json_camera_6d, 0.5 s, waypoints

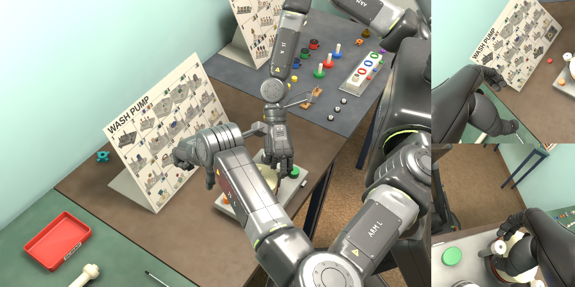R 184 65 1290, -1 70 72, 14 71 -69, 33, tips 15 23 124, 24 71 126, 7 71 125, -10 40 65, -22 39 59. L -34 65 1022, -1 69 72, 50 63 -59, 62, tips 15 -8 124, 24 -85 125, 7 -85 125, -10 -41 66, -22 -39 60. Base. Camera 1927, 1 -69 -72
{"right": {"position": [0.184, 0.065, 1.290], "rotation": [0.990, -0.092, 0.106, 0.141, 0.711, -0.689], "gripper": 0.033, "thumb": [0.015, 0.023, 0.124], "index": [0.024, 0.071, 0.126], "middle": [0.007, 0.071, 0.125], "ring": [-0.010, 0.040, 0.065], "little": [-0.022, 0.039, 0.059]}, "left": {"position": [-0.034, 0.065, 1.022], "rotation": [0.864, -0.357, 0.355, 0.503, 0.630, -0.591], "gripper": 0.062, "thumb": [0.015, -0.008, 0.124], "index": [0.024, -0.085, 0.125], "middle": [0.007, -0.085, 0.125], "ring": [-0.010, -0.041, 0.066], "little": [-0.022, -0.039, 0.060]}, "base": [0.000, 0.000, 0.000]}

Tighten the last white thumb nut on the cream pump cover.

{"right": {"position": [0.184, 0.065, 1.291], "rotation": [0.386, -0.664, 0.640, 0.923, 0.280, -0.265], "gripper": 0.033, "thumb": [0.015, 0.023, 0.124], "index": [0.024, 0.071, 0.126], "middle": [0.006, 0.072, 0.125], "ring": [-0.010, 0.040, 0.065], "little": [-0.021, 0.039, 0.060]}, "left": {"position": [-0.034, 0.064, 1.023], "rotation": [0.865, -0.357, 0.354, 0.502, 0.630, -0.592], "gripper": 0.062, "thumb": [0.015, -0.008, 0.124], "index": [0.024, -0.086, 0.125], "middle": [0.007, -0.085, 0.125], "ring": [-0.010, -0.041, 0.066], "little": [-0.021, -0.039, 0.060]}, "base": [0.000, 0.000, 0.000]}
